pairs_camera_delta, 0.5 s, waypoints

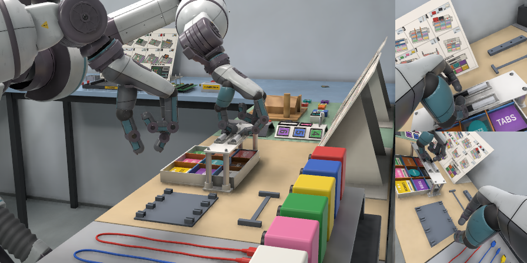R -89 21 994, 1 97 23, 96 -7 26, 6, tips 22 39 153, 24 77 154, 9 54 93. L 103 8 1285, -4 99 10, -96 -7 28, 5, tips 24 -40 133, 26 -75 136, 9 -56 80. Base. Camera 406, -2 -97 -23

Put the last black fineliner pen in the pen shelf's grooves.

R: grip=+1 thumb thumb_x=+0 thumb_y=+0 thumb_z=+0 index index_x=+0 index_y=+0 index_z=+0 middle middle_x=+0 middle_y=+0 middle_z=+0 | L: position x=+0 y=-19 z=-5 grip=+4 thumb thumb_x=+0 thumb_y=+2 thumb_z=+0 index index_x=+0 index_y=-1 index_z=+0 middle middle_x=+0 middle_y=+1 middle_z=+3 | base forward=+0 left=+0 turn_left=+0.0
